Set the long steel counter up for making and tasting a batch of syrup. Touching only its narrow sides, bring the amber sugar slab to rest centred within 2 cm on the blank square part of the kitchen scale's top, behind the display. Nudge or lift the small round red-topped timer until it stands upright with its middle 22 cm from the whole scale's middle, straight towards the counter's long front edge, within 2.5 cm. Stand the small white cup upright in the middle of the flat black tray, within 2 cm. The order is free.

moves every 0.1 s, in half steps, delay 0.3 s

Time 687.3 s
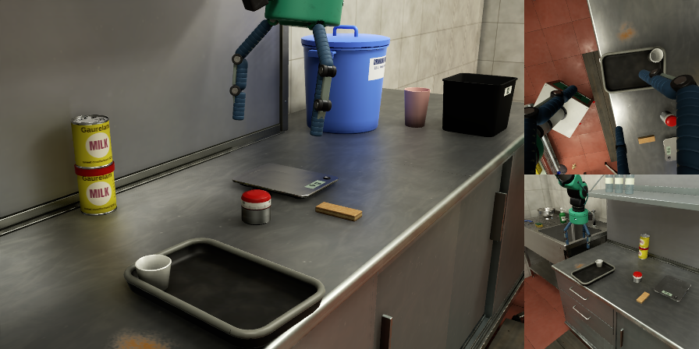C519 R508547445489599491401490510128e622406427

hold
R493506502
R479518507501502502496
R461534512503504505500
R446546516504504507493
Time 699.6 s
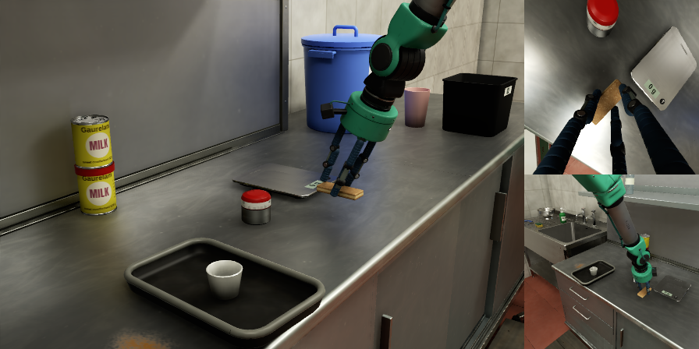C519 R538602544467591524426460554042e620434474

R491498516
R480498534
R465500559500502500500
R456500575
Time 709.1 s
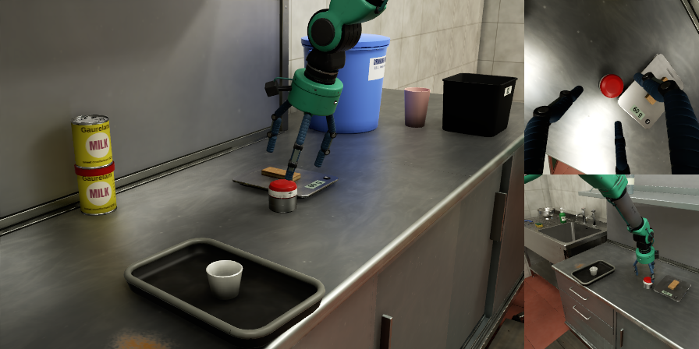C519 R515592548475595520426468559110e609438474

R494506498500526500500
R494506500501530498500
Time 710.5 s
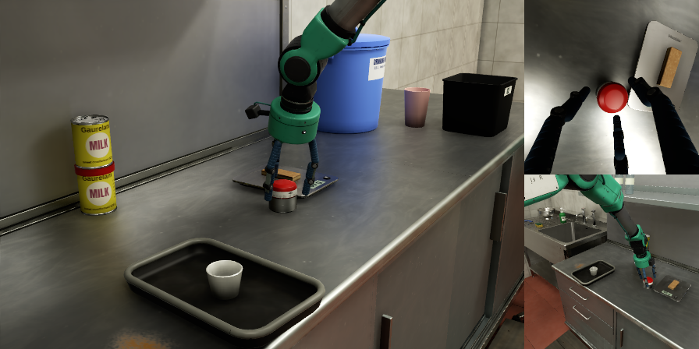C519 R510607551488595530465468588086e598453474

R500502500500500500500
hold
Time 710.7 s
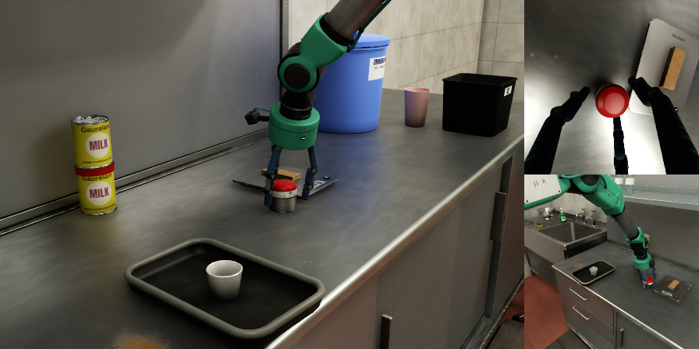C519 R509609552488595530464468588083e597455475

hold
R500490500500500500494
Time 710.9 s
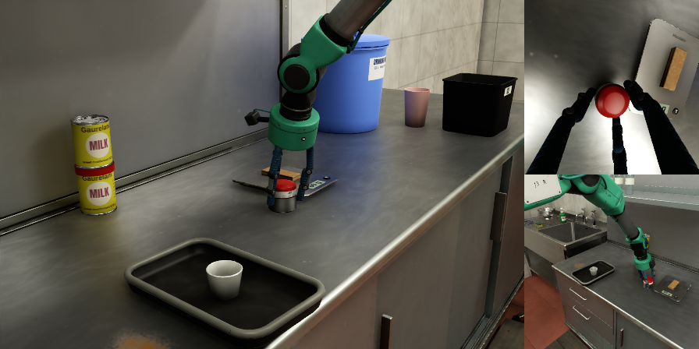C519 R509609552488595529464468588065e597455475

R500478500
R500462500
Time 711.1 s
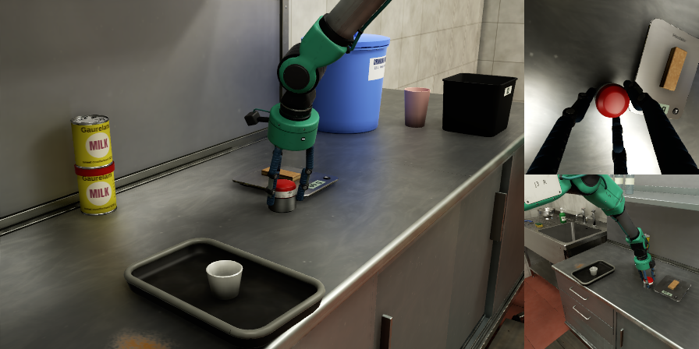C519 R509609552488595529464468588065e597455475

R500456500
R500460500
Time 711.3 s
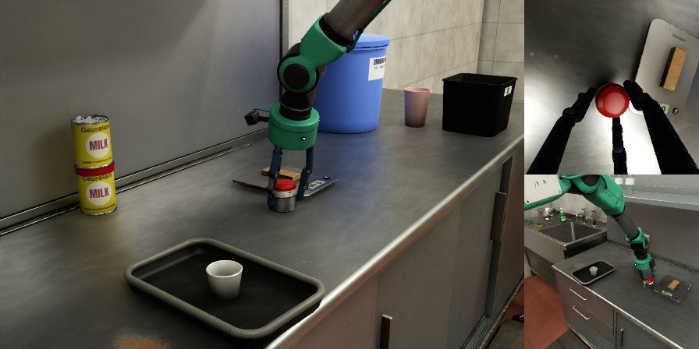C519 R509608552488595529464468588065e597454475

R500470500
R500484500
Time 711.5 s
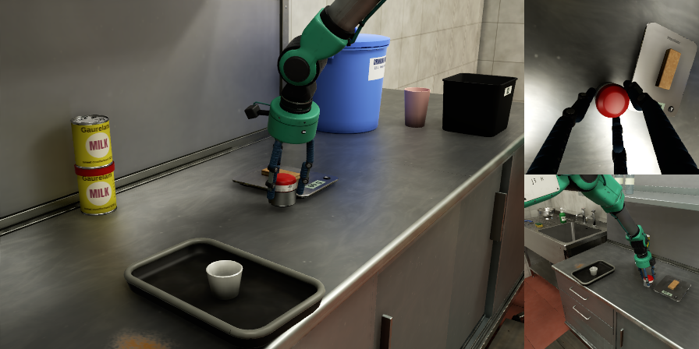C519 R509605552488595530464468588065e598452475

hold
hold
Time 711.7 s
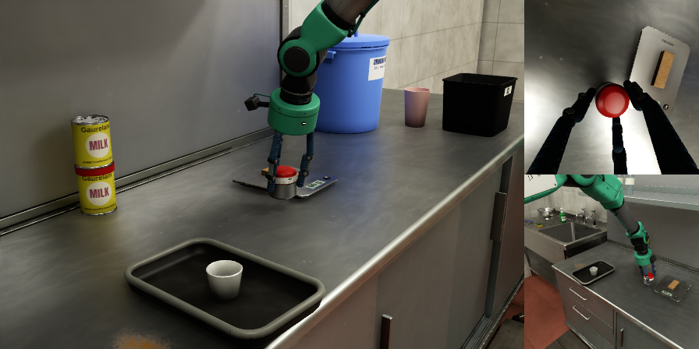C519 R509601552488595529464468588065e599450474

hold
R518498503500496500500
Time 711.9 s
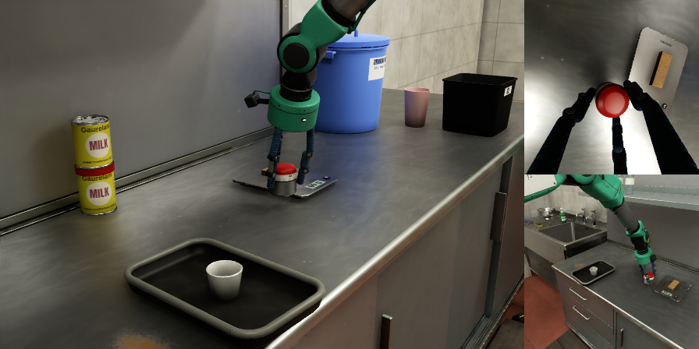C519 R509600552488595529464468588065e599449474

R542500506500492500500
R568502511499486502500
R588506512498480499500
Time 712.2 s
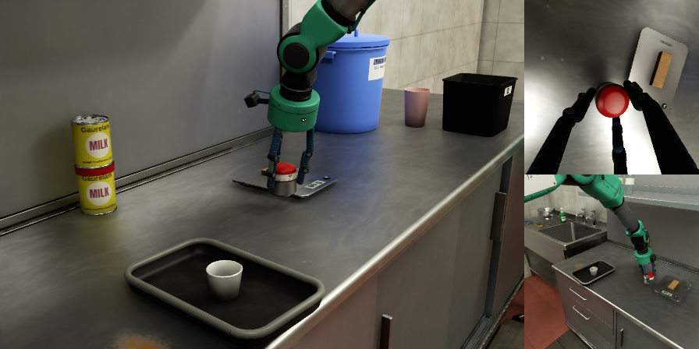C519 R509600552488595529464468588065e599449474

R602506514498478499500
R610504516498476499500
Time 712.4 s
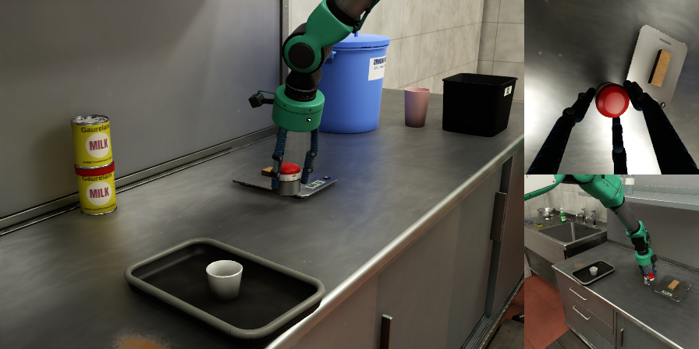C519 R513600552487595529461468587065e602447474

R614506517499476498500
R611508519501478498500
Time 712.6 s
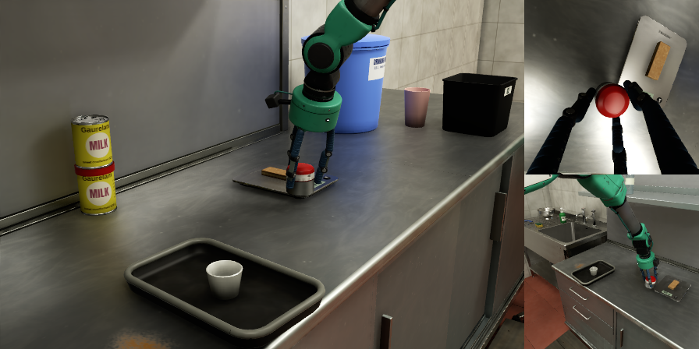C519 R522601553485595528455468584065e607443476

R594514514501482498500
R574522510502484501500
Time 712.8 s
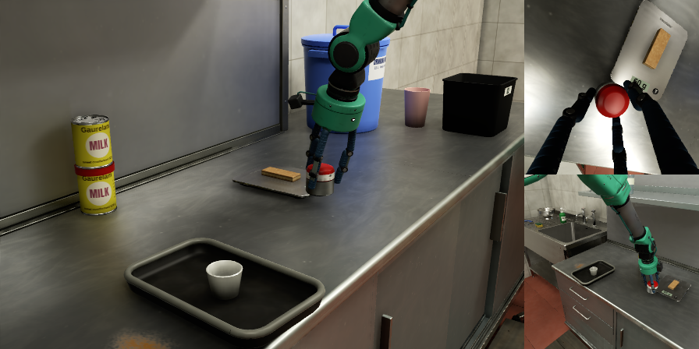C519 R536602556482595526446469578065e617437479

R542532506
R516532502
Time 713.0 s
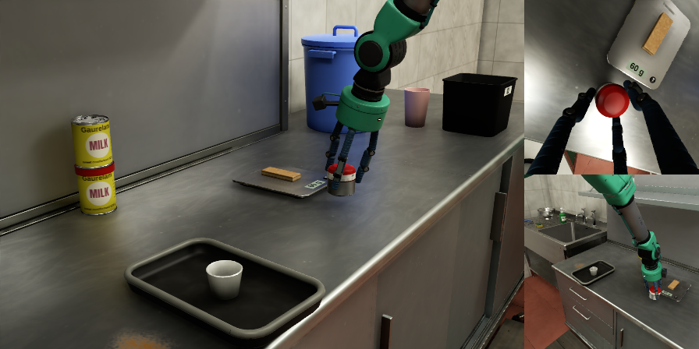C519 R548603558480595525441468574065e622435481

R500522500501500498500
R498512499501500498525
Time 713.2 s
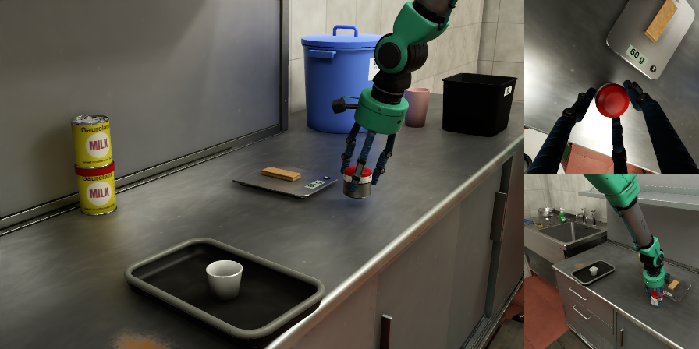C519 R553605558479595524437468571065e624435482

R500502500500500500500
hold
